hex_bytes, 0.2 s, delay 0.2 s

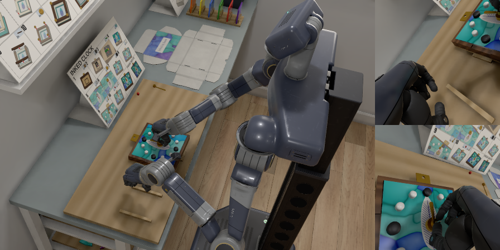R -31 1262 1048, -1 100 0, -62 0 79, 0, tips 17 37 106, 19 57 107, 6 43 74, -10 40 66, -21 39 59. L -93 1237 825, 0 100 0, 73 0 -68, 11, tips 17 -29 107, 18 -65 108, 6 -44 74, -10 -40 66, -21 -39 60. Base. Camera 1330, 5 74 67, 100 -6 0

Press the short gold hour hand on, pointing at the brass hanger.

7F6800820800800800FC2800800800800800800800800800800800800800800800800800800800800800E45800800800800800800800800800800800800800800800800800800
